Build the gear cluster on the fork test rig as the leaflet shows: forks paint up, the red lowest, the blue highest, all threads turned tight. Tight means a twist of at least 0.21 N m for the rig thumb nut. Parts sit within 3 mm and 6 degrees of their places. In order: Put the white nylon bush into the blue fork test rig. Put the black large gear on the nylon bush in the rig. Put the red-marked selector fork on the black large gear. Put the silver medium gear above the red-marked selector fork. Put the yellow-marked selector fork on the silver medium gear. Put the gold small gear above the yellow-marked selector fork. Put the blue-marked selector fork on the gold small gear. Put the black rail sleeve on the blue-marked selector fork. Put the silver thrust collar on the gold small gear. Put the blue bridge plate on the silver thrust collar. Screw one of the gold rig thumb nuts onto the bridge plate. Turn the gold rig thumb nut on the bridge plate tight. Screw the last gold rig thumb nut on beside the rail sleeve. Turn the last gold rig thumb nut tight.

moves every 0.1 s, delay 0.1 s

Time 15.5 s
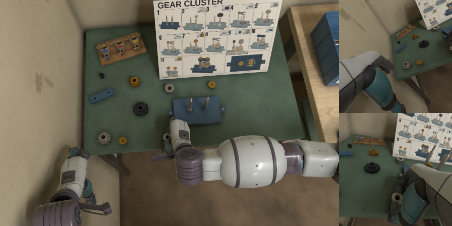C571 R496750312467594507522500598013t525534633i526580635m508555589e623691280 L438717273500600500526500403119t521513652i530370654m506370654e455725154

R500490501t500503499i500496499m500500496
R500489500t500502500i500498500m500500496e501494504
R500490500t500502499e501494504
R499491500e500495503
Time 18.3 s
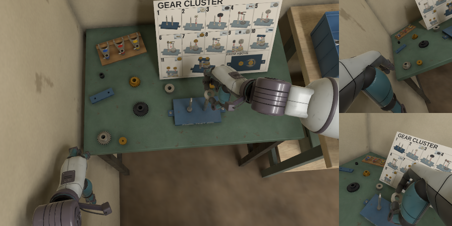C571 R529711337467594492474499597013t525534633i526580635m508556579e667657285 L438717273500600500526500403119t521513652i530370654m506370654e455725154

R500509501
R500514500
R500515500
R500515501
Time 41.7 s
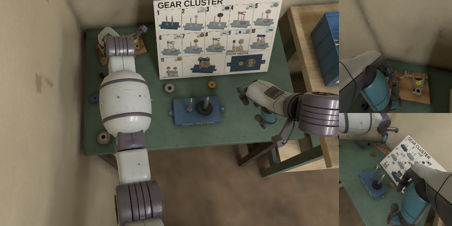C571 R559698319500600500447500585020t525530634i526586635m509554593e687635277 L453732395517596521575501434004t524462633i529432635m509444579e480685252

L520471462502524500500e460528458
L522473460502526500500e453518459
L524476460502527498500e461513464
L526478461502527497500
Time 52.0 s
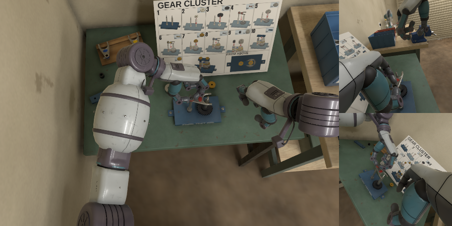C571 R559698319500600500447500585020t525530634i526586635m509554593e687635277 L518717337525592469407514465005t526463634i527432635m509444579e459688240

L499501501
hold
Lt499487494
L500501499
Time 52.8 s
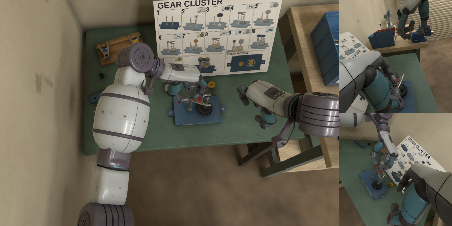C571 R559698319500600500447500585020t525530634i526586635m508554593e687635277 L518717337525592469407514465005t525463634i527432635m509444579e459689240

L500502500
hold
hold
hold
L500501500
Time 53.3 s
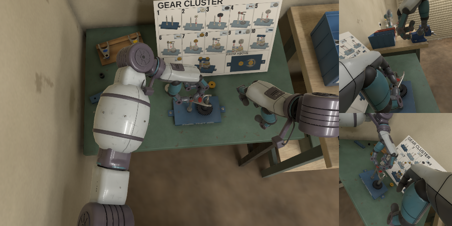C571 R559698319500600500447500585020t525530634i526586635m509554593e687635277 L518717337525592469407514465005t525463634i527432635m509444579e459689240

L500499500
hold
L501499500
L501500500
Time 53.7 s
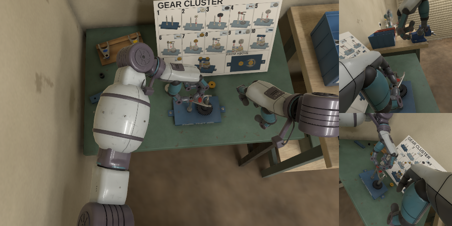C571 R559698319500600500447500585020t525530634i526586635m508554593e687635277 L518717337525592469407514465005t524463634i527432635m509444579e459689240

L501501500
L500502500
hold
hold
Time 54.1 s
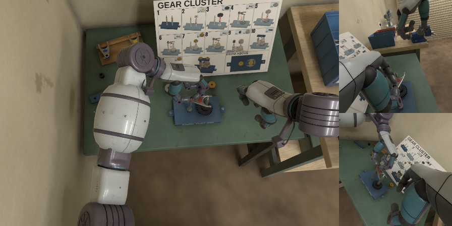C571 R559697319500600500447500585020t525530634i526586635m509554593e687635277 L518717337525592469407514465005t524463634i527432635m509444579e459689240

hold
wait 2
L500502499
hold
L500502500
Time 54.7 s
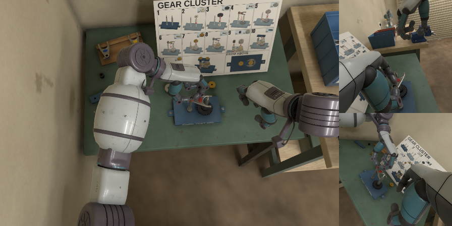C571 R559698319500600500447500585020t525530634i526586635m509554593e687635277 L518717337525592469407514465005t524463634i527432635m509444579e459689240

hold
hold
L499502500
hold
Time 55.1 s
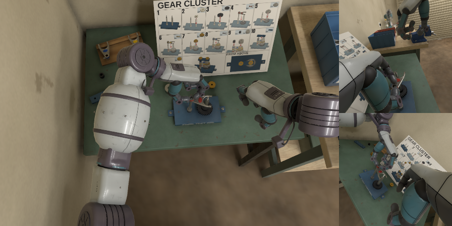C571 R559698319500600500447500585020t525530634i526586635m509554593e687635277 L518717337525592469407514465005t524463634i527432635m509444579e459689240

L500502499
hold
hold
L500502500
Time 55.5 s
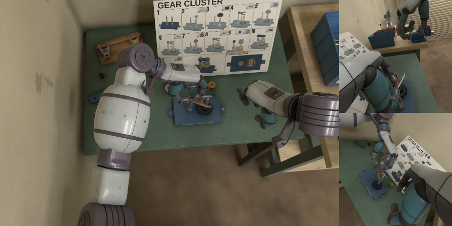C571 R559698319500600500447500585020t525530634i526586635m509554593e687635277 L518717337525592469407514465005t524463634i527432635m509444579e459689240

hold
L500503500
hold
L500504500
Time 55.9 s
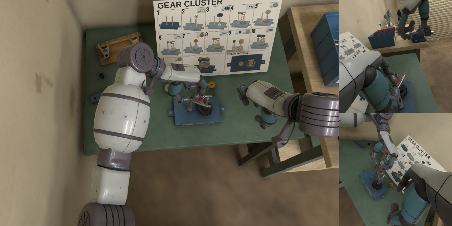C571 R559698319500600500447500585020t525530634i526586635m509554593e687635277 L518717337525592469407514465005t524463634i527432635m509444579e459689240

hold
hold
L500501499
L500499500
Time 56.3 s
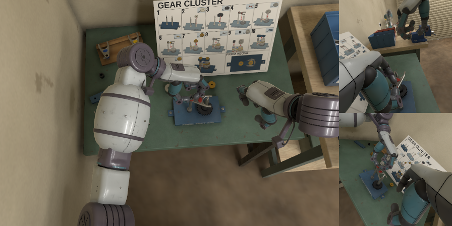C571 R559698319500600500447500585020t525530634i526586635m509554593e687635277 L518718337525592469407514465005t524463634i527432635m509444579e459689240

L500499500
hold
hold
hold
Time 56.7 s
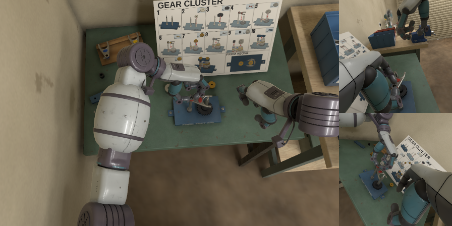C571 R559697319500600500447500585020t525530634i526586635m509554593e687635277 L518717337525592469407514465005t524463634i527432635m509444579e459689240

L500499500
L500499500499499500500
L499498500499495499500
L498499500498490498500
L498500499498487497500
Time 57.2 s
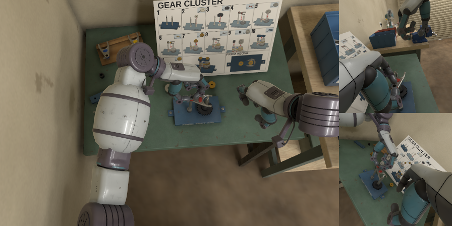C571 R559697319500600500447500585020t525530634i526586635m509554593e687635277 L518717337527591469409514462005t524463634i527432635m509444579e459689239

L498500499499487497500
L498500499499492498500
L500500499500497499500
hold
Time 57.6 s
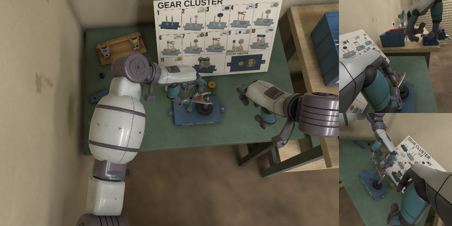C571 R559697319500600500447500585020t525530634i526586635m509554593e687635277 L518716337534590472416516448005t524463634i527432635m509444579e456693233

hold
hold
hold
L500501500
L500503500
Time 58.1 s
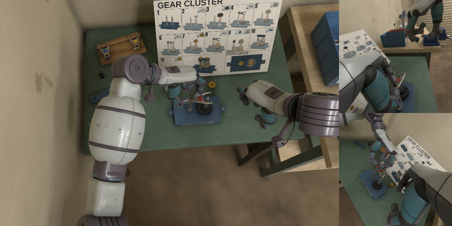C571 R559698319500600500447500585020t525530634i526586635m509554593e687635277 L518716337535590472417516447005t524463634i527432635m509444579e456694233

L500504500
L500503500
L500502500
hold
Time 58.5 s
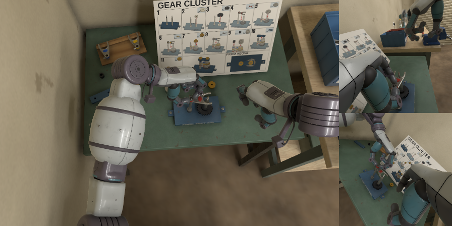C571 R559698319500600500447500585020t525530634i526586635m509554593e687635277 L518718337535590472417516447005t524463634i527432635m509444579e456694233

L500502500
hold
hold
hold
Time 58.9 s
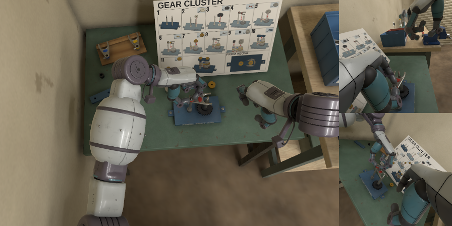C571 R559698319500600500447500585020t525530634i526586635m509554593e687635277 L518718337535590472417516447005t524463634i527432635m509444579e456694233

L500504500
L500509500
L500512500
L500513500
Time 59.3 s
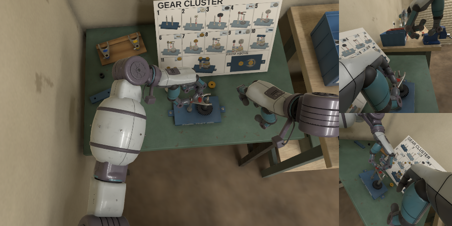C571 R559698319500600500447500585020t525530634i526586635m509554593e687635277 L518720337535590472417516447005t524463634i527432635m509444579e457695232

L500515500
L500518500
L500519500
L500521500
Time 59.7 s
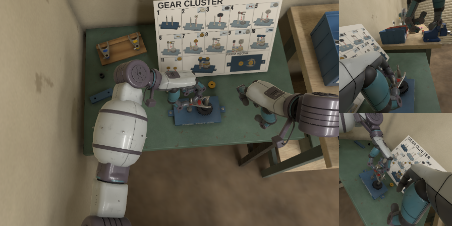C571 R559698319500600500447500585020t525530634i526586635m509554593e687635277 L518726337535590472417516447005t524463634i527432635m509444579e458696232

L500520500
L500517499e500501498
L500509500e498500499
Le499500500
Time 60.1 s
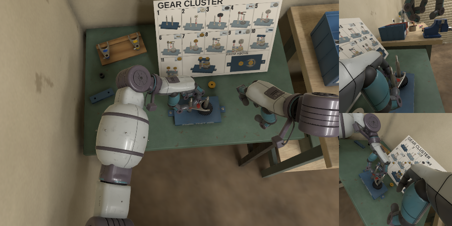C571 R559698319500600500447500585020t525530634i526586635m509554593e687635277 L518735337535589472417516447005t524463634i527432635m509444579e459698231

hold
L500499500
hold
hold
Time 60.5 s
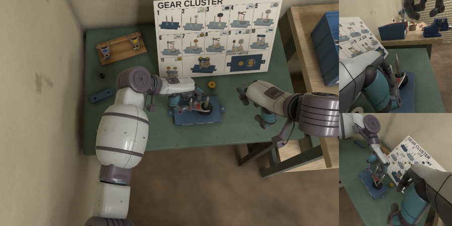C571 R559697319500600500447500585020t525530634i526586635m509554593e687635277 L518735337535590472417516447005t524463634i527432635m509444579e459698231

L499502500500498500500
L499503500500496500500
L500503500
L500502500
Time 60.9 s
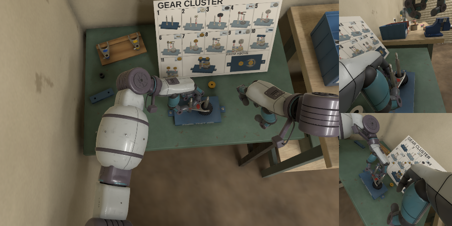C571 R559698319500600500447500585020t525530634i526586635m509554593e687635277 L518736337535590473418516445005t524463634i527431635m509444579e459699230

L500503500
L500503500500501500500
L500503500
L500502500500500500500t503487495
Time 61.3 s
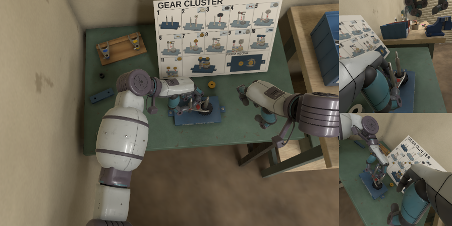C571 R559698319500600500447500585020t525530634i526586635m509554593e687635277 L518737337536590473418516445005t524463634i527432635m509444579e459699229

L500503500
L500503500
L500502500
hold
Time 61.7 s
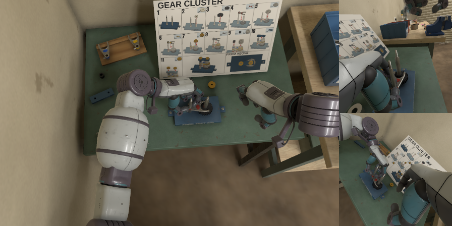C571 R559698319500600500447500585020t525530634i526586635m509554593e687635277 L518738337536590473418516445005t524463634i527432635m509444579e459699230

hold
Le504503499
Le512508498
Le519512498
